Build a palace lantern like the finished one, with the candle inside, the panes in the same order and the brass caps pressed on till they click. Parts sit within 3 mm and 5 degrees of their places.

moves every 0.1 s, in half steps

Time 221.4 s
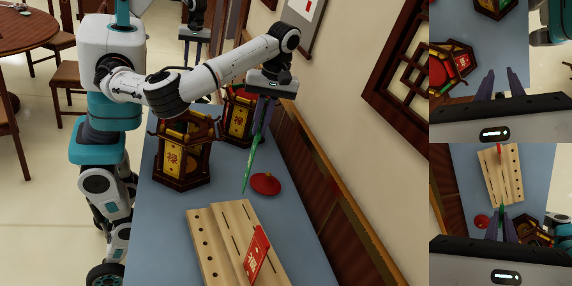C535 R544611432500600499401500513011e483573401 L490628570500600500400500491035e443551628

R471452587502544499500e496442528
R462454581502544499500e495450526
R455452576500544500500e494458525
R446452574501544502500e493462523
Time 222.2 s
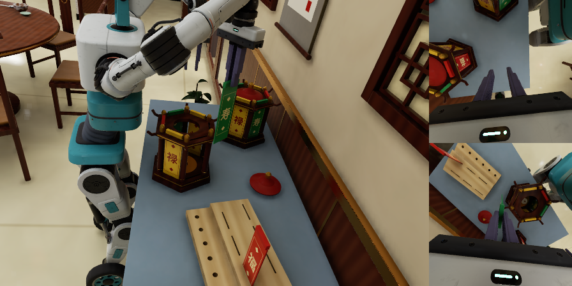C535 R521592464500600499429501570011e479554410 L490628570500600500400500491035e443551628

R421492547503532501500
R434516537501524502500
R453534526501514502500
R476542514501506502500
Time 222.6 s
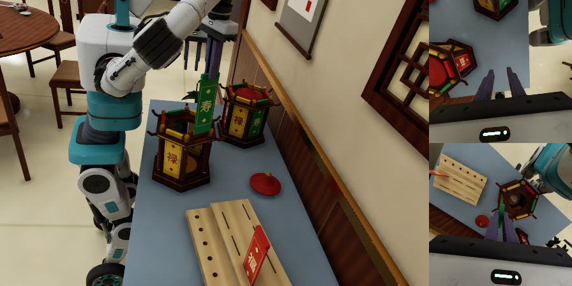C535 R506594472500600499443501582011e475552409 L490628570500600500400500491035e443551628

R491532505
R500514500
hold
R500500500
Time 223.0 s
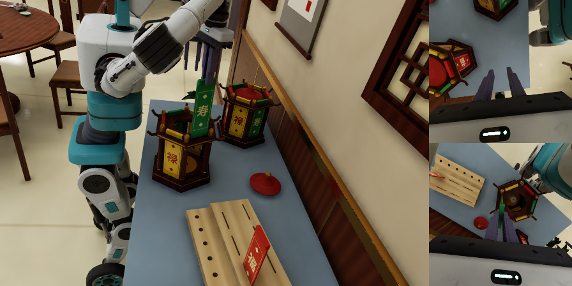C535 R505598473499600500444500583011e476554408 L490628570500600500400500491035e443551628

hold
R502502499
R501502497
R501504497
R502506499
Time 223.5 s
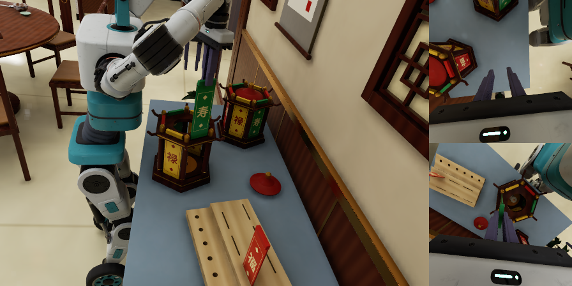C535 R506599472499600500444500583011e476554408 L490628570500600500400500491035e443551628

R502508499
R500508500
R500508500
R500508500
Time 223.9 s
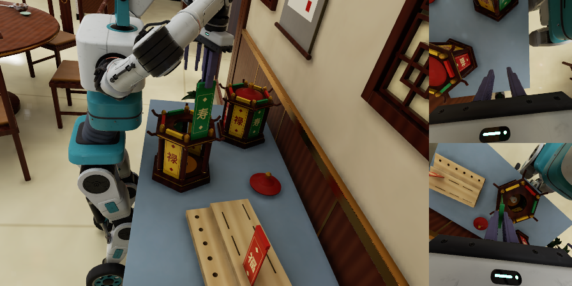C535 R506601472499600500444500583011e476555407 L490628570500600500400500491035e443551628

R500506500
hold
hold
hold
R500530500
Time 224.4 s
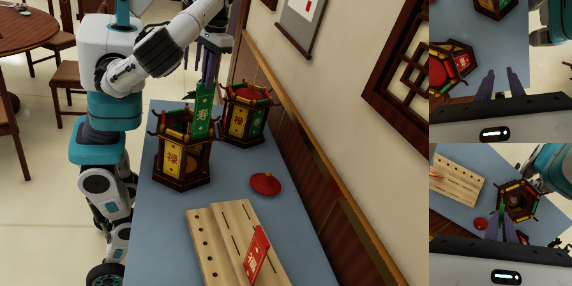C535 R506602472499600500444500583011e476556407 L490628570500600500400500491035e443551628

R498564501
R498584501
R500592500e508528486
R500596500500500500500
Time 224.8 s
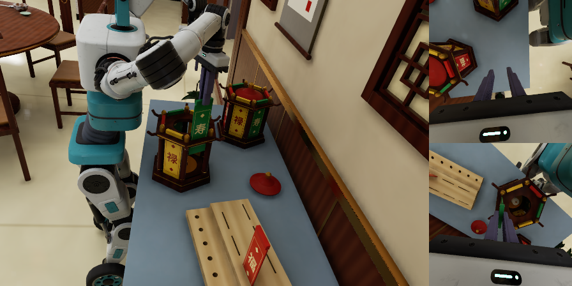C535 R505616473499600499444500583011e478561404 L490628570500600500400500491035e443551628

R498596501
R499592503
R501582502499500498500
R500562500e510512501
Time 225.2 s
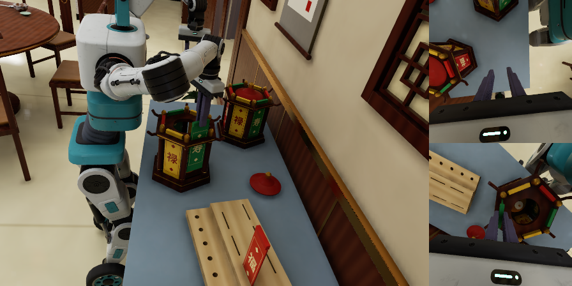C535 R505637473500600499444501583011e482568402 L490628570500600500400500491035e443551628

R500542500
R500520500
hold
hold
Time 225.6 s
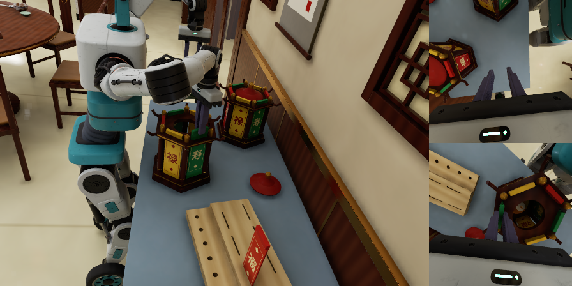C535 R505645473500600499444501583011e482569402 L490628570500600500400500491035e443551628

hold
R500500500
R500506500
R500510500
R500512500
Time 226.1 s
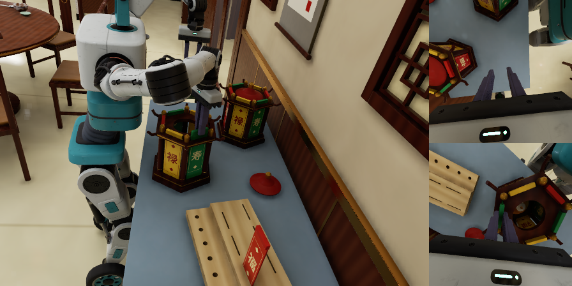C535 R505646473500600499444501583011e483569402 L490628570500600500400500491035e443551628

R500510500
R500510500
R500512500
R500512500
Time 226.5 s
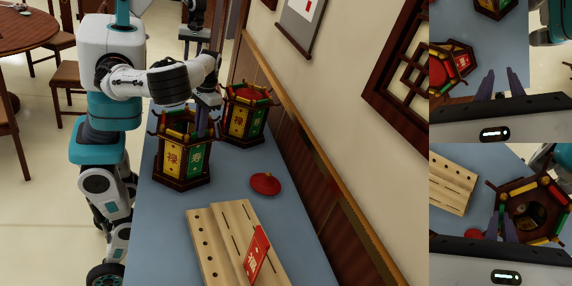C535 R505649473500600499444501583011e483570402 L490628570500600500400500491035e443551628

R500510500
R500510500
R500508500
hold
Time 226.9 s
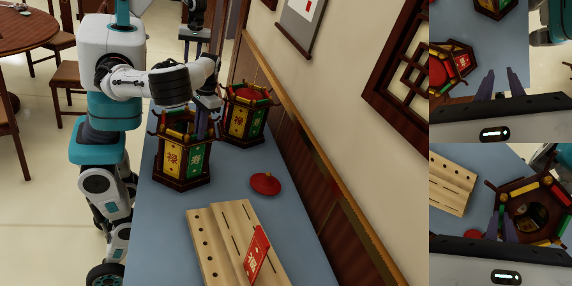C535 R505651473500600499444501583011e484571403 L490628570500600500400500491035e443551628

hold
R500500500500500500521
hold
hold
hold
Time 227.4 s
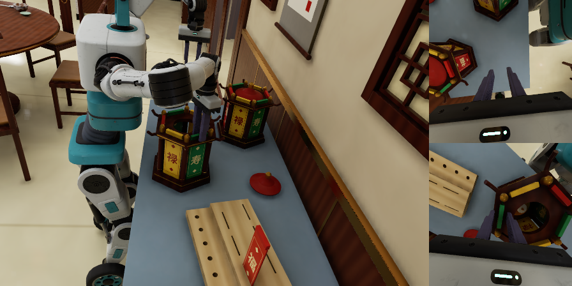C535 R505651473500600499444501583032e484571403 L490628570500600500400500491035e443551628

R500496500
R500468500
R502440496
R508438479500496500500
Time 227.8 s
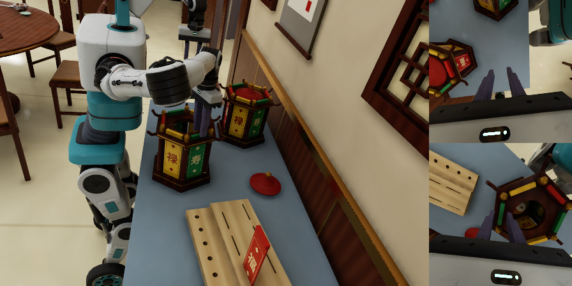C535 R506644473500600499444501583032e482570402 L490628570500600500400500491035e443551628

R518454459500490500500
R530478433500482500500
R538496412498476501500
R540506404498472501500
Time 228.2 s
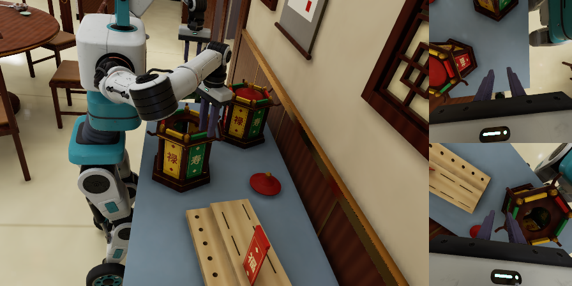C535 R512638459500600500434500575032e475577394 L490628570500600500400500491035e443551628

R542508403498468501500
R543508404499464498500
R541508405499462498500
R541508405497460499500
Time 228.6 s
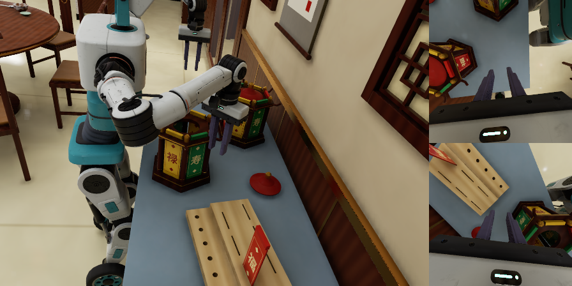C535 R521639438500600501417500555032e468589387 L490628570500600500400500491035e443551628

R542508407497458499500
R542506407497458499500
R542506407497458499500
R540506406497460499500
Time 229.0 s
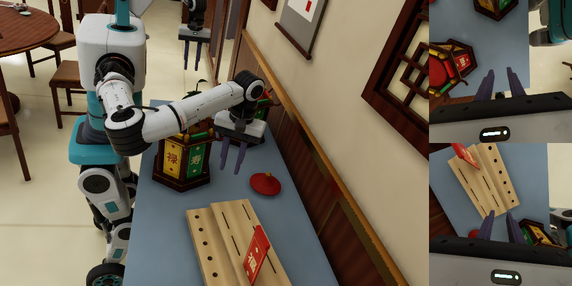C535 R530641418500600501404499526032e465593386 L490628570500600500400500491035e443551628

R541506405499460498500
R542506407499460498500e508488505
R544506406496462498500e511478507
R545506403496464498500e518478510
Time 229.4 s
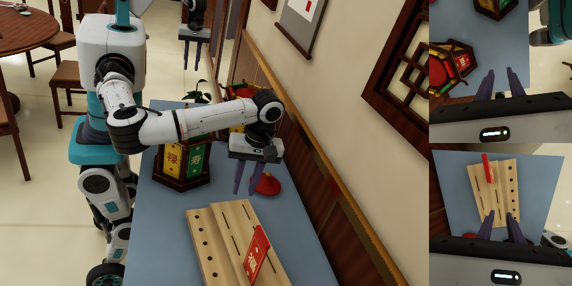C535 R538642398500600501400500497032e466591386 L490628570500600500400500491035e443551628

R544506402497466499500e533482515
R544506406497470499500e543482521
R540510415497476499500
R531518439496484498500
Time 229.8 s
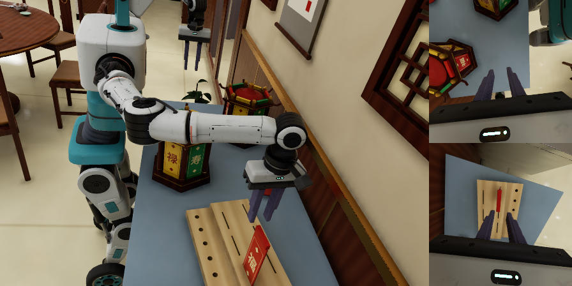C535 R547644378499600501403499475032e475587391 L490628570500600500400500491035e443551628

R520524463496492498500
R511518484
R506506494
hold
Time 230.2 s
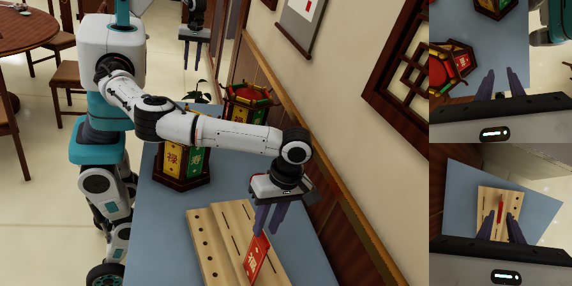C535 R550647373500600500404500472032e478587392 L490628570500600500400500491035e443551628

hold
R501516502
R504532502500498500500
R503534501
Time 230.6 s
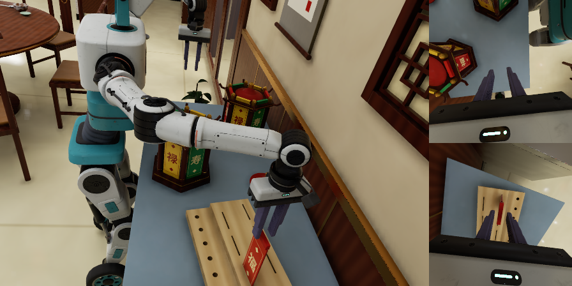C535 R550651373500600500404500471032e477588392 L490628570500600500400500491035e443551628

R500526500
R500514500
hold
hold
R501498502500500500468
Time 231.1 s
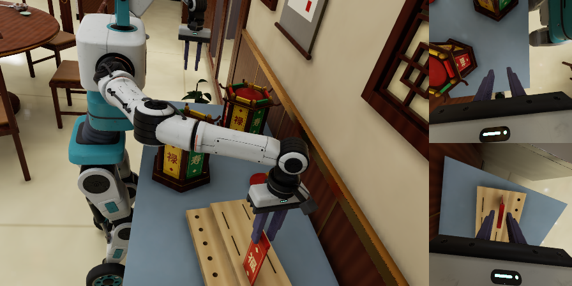C535 R550654373500600500404500471032e477589392 L490628570500600500400500491035e443551628

hold
hold
hold
hold
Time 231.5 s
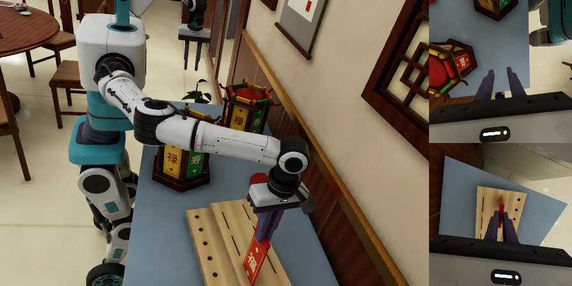C535 R550654373500600500404500471011e477589392 L490628570500600500400500491035e443551628

hold
R500496500
R499470498
R499440498
R500418500
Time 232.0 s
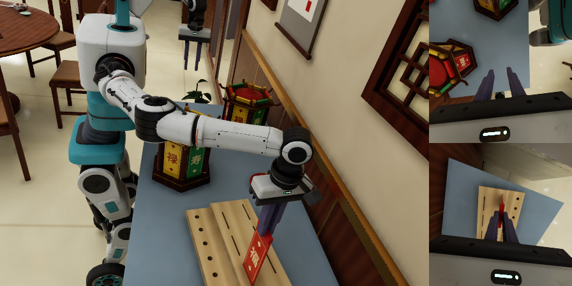C535 R550648373500600500404500471011e478588392 L490628570500600500400500491035e443551628

R501408502
R500410512
R499420526
R498436559500502500500
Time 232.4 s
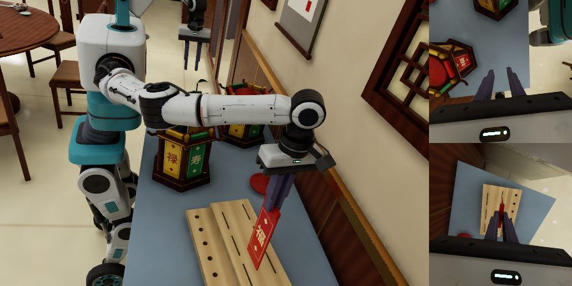C535 R550627378500600500404500471011e480581396 L490628570500600500400500491035e443551628

R496450591500504500500
R492456607500504500500
R491454613501504502500e497480507
R488454617503506501500e502474511
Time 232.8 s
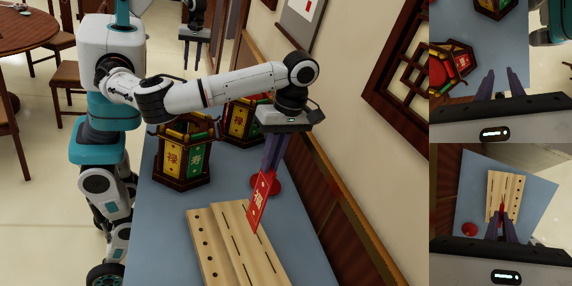C535 R548617401500600499403500474011e478578396 L490628570500600500400500491035e443551628

R485454619503508501500e507474515
R481454616503506501500e511470519
R477454614501506502500
R474452616501508502500
